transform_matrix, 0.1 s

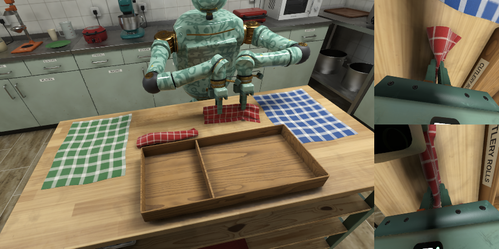R 475 -54 61, 17 1 -99, 99 -2 17, 17. L 474 64 61, 17 -1 -99, 98 -3 17, 7. Base. Camera 1196 -319 606, -77 11 -63, 20 98 -6
right matrix: 0.014 0.986 0.169 0.475 1.000 -0.016 0.009 -0.054 0.011 0.169 -0.986 0.061; gripper: 0.017
left matrix: 0.034 0.985 0.170 0.474 0.999 -0.034 -0.007 0.064 -0.001 0.170 -0.985 0.061; gripper: 0.007
base: 0.000 0.000 0.000

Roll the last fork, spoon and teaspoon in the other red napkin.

right matrix: 0.014 0.981 0.195 0.471 1.000 -0.016 0.012 -0.055 0.015 0.195 -0.981 0.065; gripper: 0.013
left matrix: 0.024 0.981 0.193 0.472 1.000 -0.023 -0.008 0.065 -0.003 0.193 -0.981 0.065
